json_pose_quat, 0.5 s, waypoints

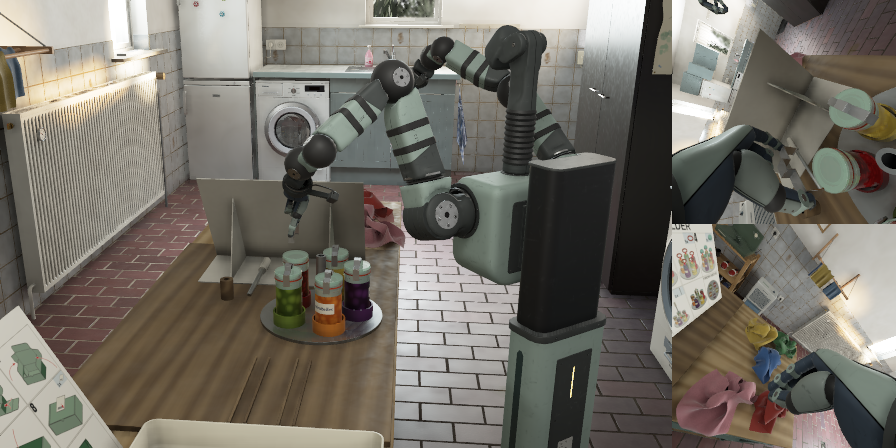R 593 -49 376, 0 0 -100, 83 55 0, 0, tips 13 35 104, 20 42 105, 5 42 106, -8 35 51. L 307 428 209, 14 21 -97, -82 57 0, 40, tips 12 -3 105, 13 -74 105, 5 -37 52, -8 -36 47. Base. Camera -1068 1105 720, 82 -47 -31, -50 -87 0
{"right": {"position": [0.593, -0.049, 0.376], "rotation": [0.002, 0.474, 0.881, 0.000], "gripper": 0.000, "thumb": [0.013, 0.035, 0.104], "index": [0.020, 0.042, 0.105], "middle": [0.005, 0.042, 0.106], "ring": [-0.008, 0.035, 0.051]}, "left": {"position": [0.307, 0.428, 0.209], "rotation": [0.113, -0.459, 0.879, 0.060], "gripper": 0.040, "thumb": [0.012, -0.003, 0.105], "index": [0.013, -0.074, 0.105], "middle": [0.005, -0.037, 0.052], "ring": [-0.008, -0.036, 0.047]}, "base": [0.000, 0.000, 0.000]}

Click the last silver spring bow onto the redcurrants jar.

{"right": {"position": [0.594, -0.049, 0.375], "rotation": [0.000, 0.478, 0.878, 0.001], "thumb": [0.013, 0.039, 0.103], "index": [0.019, 0.040, 0.105], "middle": [0.005, 0.040, 0.105]}, "left": {"position": [0.302, 0.428, 0.188], "rotation": [0.109, -0.455, 0.882, 0.060], "gripper": 0.026, "thumb": [0.014, -0.036, 0.100], "index": [0.015, -0.043, 0.100], "middle": [0.005, -0.038, 0.053]}}
